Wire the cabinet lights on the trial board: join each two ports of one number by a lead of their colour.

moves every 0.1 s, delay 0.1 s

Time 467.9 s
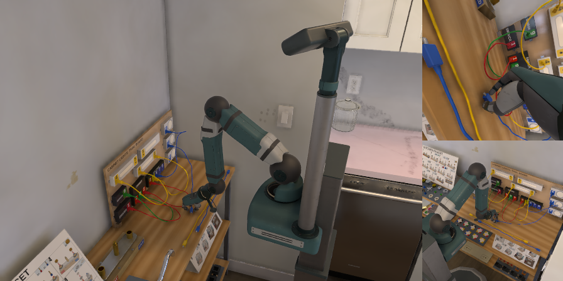C528 R479769586499591542400496506009t515530624i515565625m506543575e508633566

R499498501493507501500t502516495i503483495m500500497
R499497502489511501500t501500500i500499500m500501500
R499498503486516502500t500497501i499503501m500500501
R500499503484520504500t500501500i500498500m500500501
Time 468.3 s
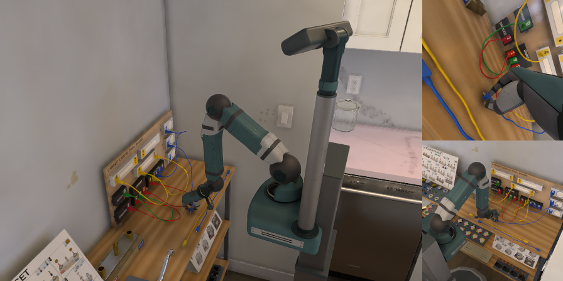C528 R479769586503596527403496523004t516533624i516561625m506544574e510630567

R500499503484522506500t501508498i501492498m500500497
R501499503484523507500t500506498i500494498
R501499503484523508500t500503499i500497499m500500497
R502500503485524509500t500502500i500499500m500500497
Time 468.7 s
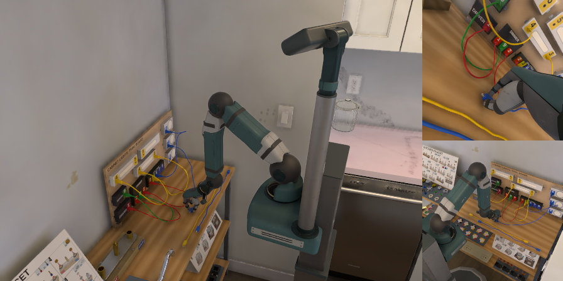C528 R479769586498600506414496552002t516534624i516559625m506544571e511629568

R503500503485524510500t500501500m500500497
R503500503486524511500i500499500m500500499
R503501502487523512500t500501500i500500499
R503501502488522514500m500500502
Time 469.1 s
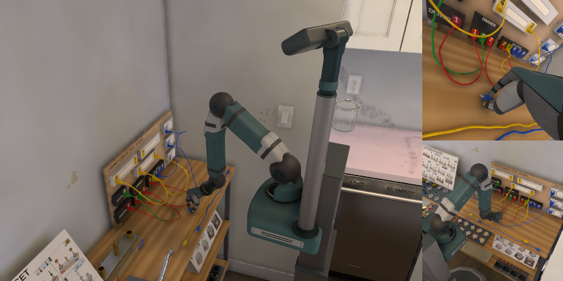C528 R479769587481597488439498579003t515534624i516560625m506544569e512630570

R504501501489522516500t500501500
R504502501491520517500i500500501m500500502
R504502501493517517500t501500500
R503503500495513515500m500500501
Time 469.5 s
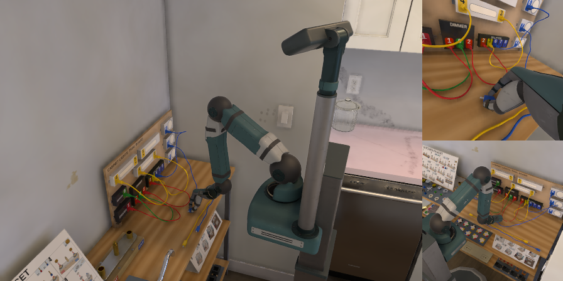C528 R480769587451586484469499595004t515534624i516561626m506544571e510638575

R503504499496509512500m500500501
R502503500498505507500
R501502500t499500500
R500501500m500500501
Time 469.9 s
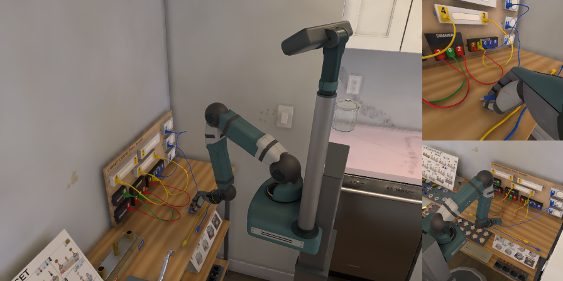C528 R480770587440579486477499597005t516533624i516561626m506544572e508644577

hold
Rt499502500i500497499
Rt500507498i501492497m500500499
Rt500513496i502486495m500500497
Rt501518494i503484494
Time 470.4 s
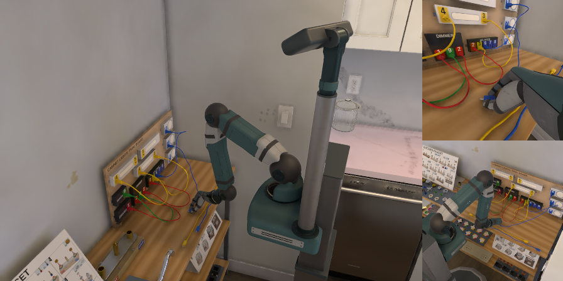C528 R480770587440579486477499597003t516534624i516559625m507544572e508644577

R500499500t500515495i502487495m500500497
R500490501t501517494i503486495m500500497
R501480502500501500500i502485494m500500497
R505470510498504499500m500500497
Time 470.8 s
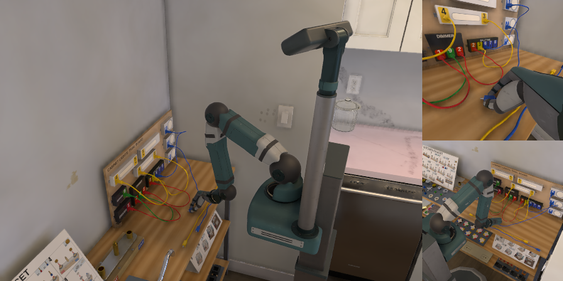C528 R480767587440579486477499597001t515535624i517558625m507544568e510639575

R509465520496508499500t501516494i502485494m500500497
R510467535494512499500
R509472548492516498500m500500497
R506476556490517498500
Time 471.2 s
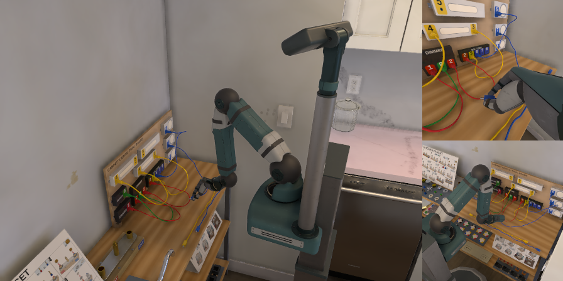C528 R484753598439579489491507599001t515536624i516558625m507544565e524622574

R502478558490516498500
R497479559490515499500
R492480559490514499500
R487481559489513499500
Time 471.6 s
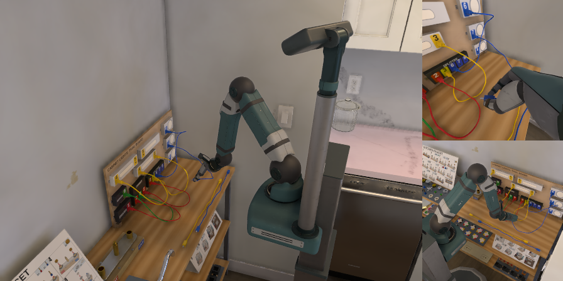C528 R484745619438578491512520597001t515536624i516558625m507544563e532616575

R482482558489512499500
R475485555489510498500
R467489549489508498500
R456498538490506498500
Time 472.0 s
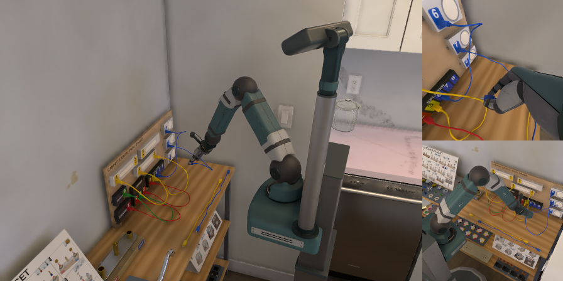C528 R474737646438577489530537588001t515536624i516558625m507544563e533621580

R448509524491503499500
R449524507492501498500
R455536494493500498500
R467540492495501499500
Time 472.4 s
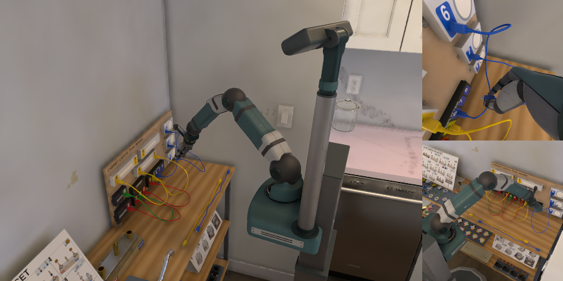C528 R455741655439577481535547581001t515536624i516558625m507544563e524634585

R479538495497501500500
R488530498
R493521500500500500500
R497510500
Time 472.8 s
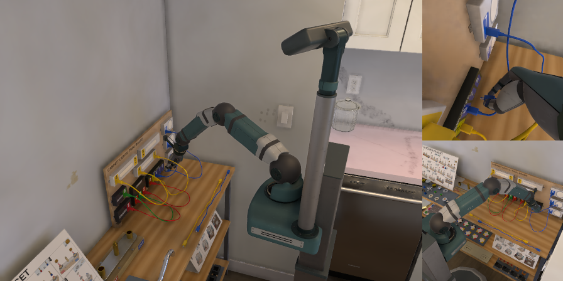C528 R445758653440577477536552578001t515536624i516558625m507544563e515651588

R500503500
hold
hold
R500500500
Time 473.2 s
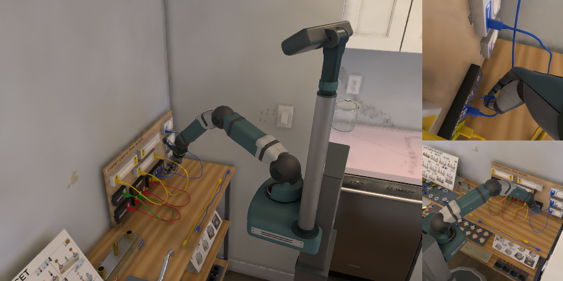C528 R444760653440577477536552578001t515536624i516558625m507544563e515652589

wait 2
R499500500499504501500
R497501501498508503500
R497501501498510504500
R497501500497510504500
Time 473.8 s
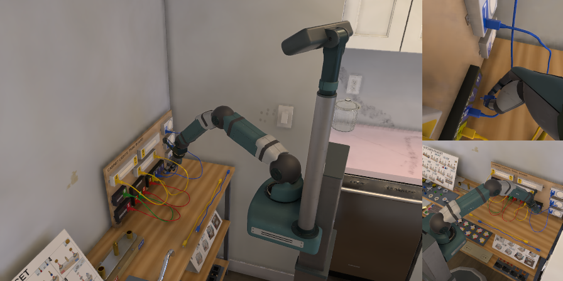C528 R443760653437575480540553575001t515536624i516558625m507544563e515652589

R497501500497509503500
R498501501498508503500
R499500501499505502500
R499500500
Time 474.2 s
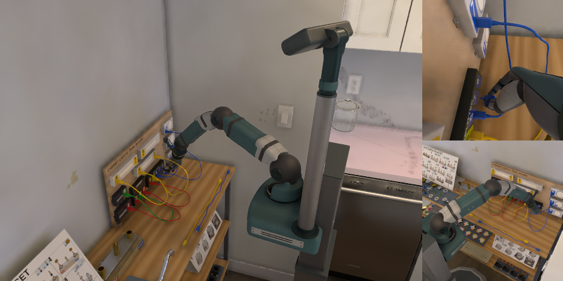C528 R442760654430571487547559566001t515536624i516558625m507544563e514652588

hold
hold
hold
R498500500
R496500501
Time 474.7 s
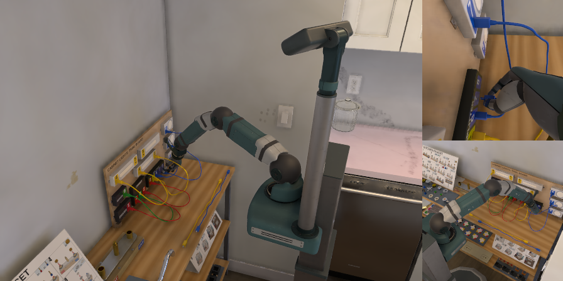C528 R442760654430570487547559566001t515536624i516558625m507544563e514653588

R496500501
R496500501
R496499501500501500500
R496499501
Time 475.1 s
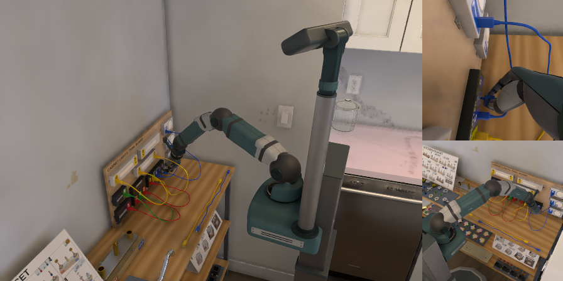C528 R440760654430570487547559566001t515536624i516558625m507544563e513654588

R497500500500500500500
R497500500
R497500500
hold
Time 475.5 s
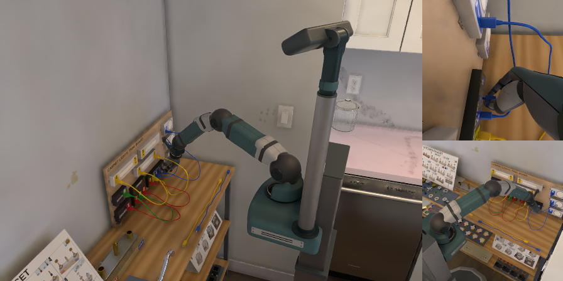C528 R439760654430570487547559565000t514536623i516558625m507544563e513655588

hold
hold
hold
R498500501t505523490i504478490m500501500
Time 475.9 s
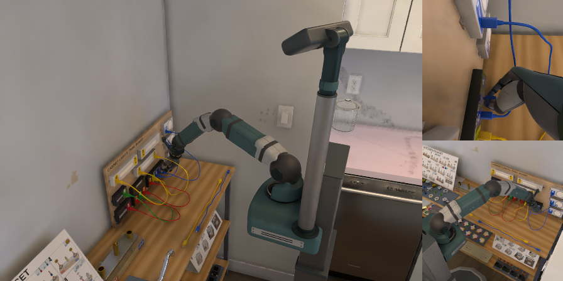C528 R439760654430570487547559565000t514536623i516559625m507544563e513655588

R496500501t505525489i505475489
R493499501500500500500t505526489i504474488
R491499500
R490499501t506525489i505473487
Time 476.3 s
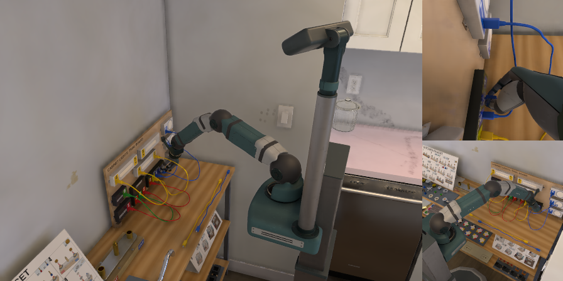C528 R438759655430570487547560565000t513538623i516559625m507545563e513656588

R490500501500500500500
hold
R493500500t511522490i505473487
R497501500
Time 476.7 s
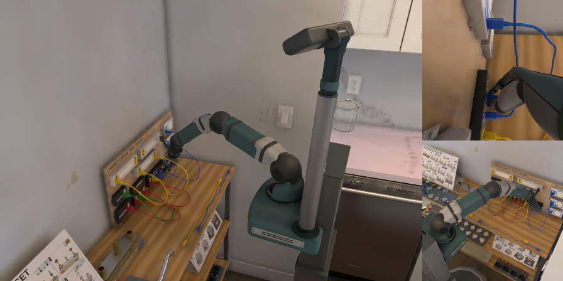C528 R436759655430570486547560565000t510540622i516560625m507545563e512658588

R499502500
R500502501
hold
Rt511523490i505472487
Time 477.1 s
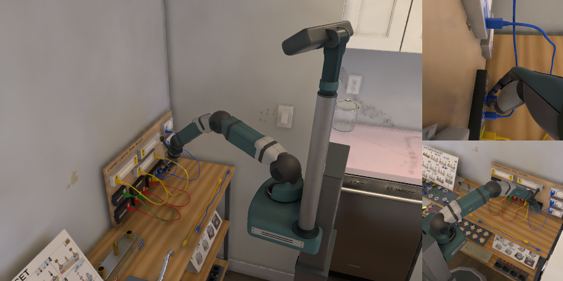C528 R437759655430570487547560565000t511539622i516559625m507545563e512657588

R498501500
hold
hold
R499500500t509518493i503478491
R500500500t503506498i500492497
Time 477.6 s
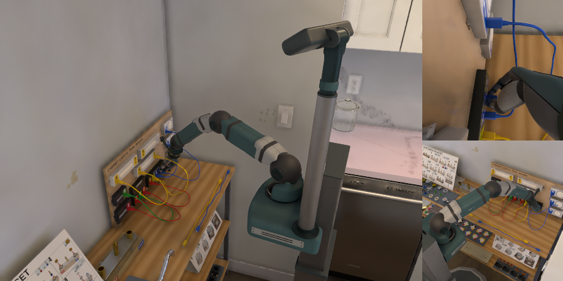C528 R437760655430570486547560565000t512539623i517559625m507545563e512657588

Rt500499500i500501500
R501499500t500497500i501503500
R507495500500501500500t501495500i501504500
R514490501500502500500t502489501i499507500m500499505
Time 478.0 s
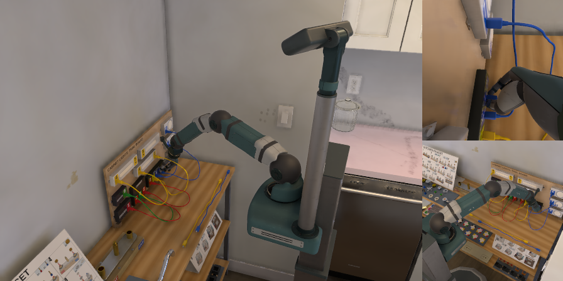C528 R437759655430570487547559565002t511537623i517562626m507545563e513656588

R523482502501502500500t502491501m500499506
R530476503502501500500t502494501i498503500m500500506
R537469502503500500500i499500500m499500506
R542465498504500500500t501499501m499499505
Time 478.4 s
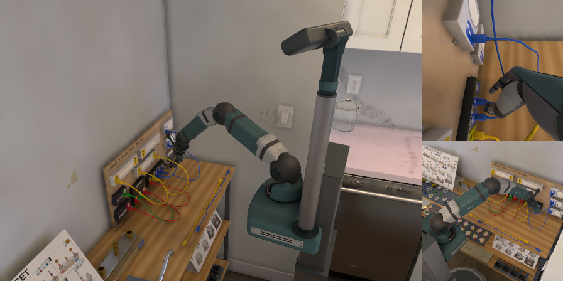C528 R446752656429570489548559565014t514527624i516569626m507544569e517645588

R544465488505498500500
R542469477506495499500m500500502
R534478463506492499500t501500500
R524488451507489499500
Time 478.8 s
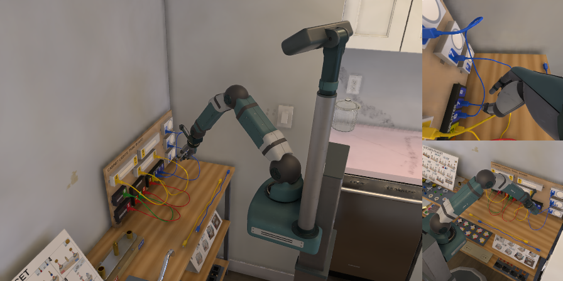C528 R464738650429570492546554571015t514526625i515568626m506543573e529625582

R513498445507486499500
R506505443507484499500
R500510444508483499500
R496512445508483500500
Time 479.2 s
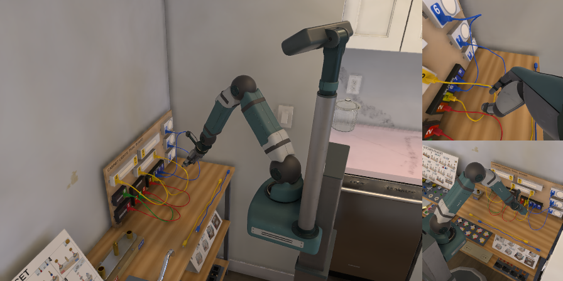C528 R471736628432572487531544584015t515526624i515568626m506544574e533614571

R494514445508482500500
R492515445508482500500
R491516446508481500500
R491516446508481501500
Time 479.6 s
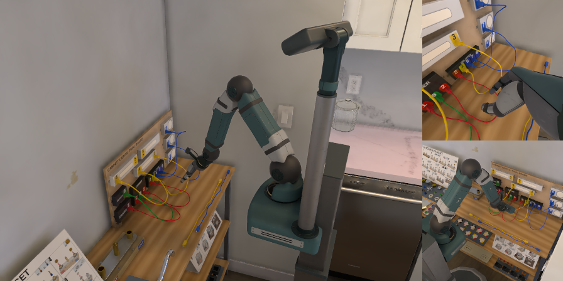C528 R469742605437575479508533594015t515526624i515568626m506544574e528613566

R491516446508481501500
R492516447508481501500
R492517447508481502500
R493517446507481502500
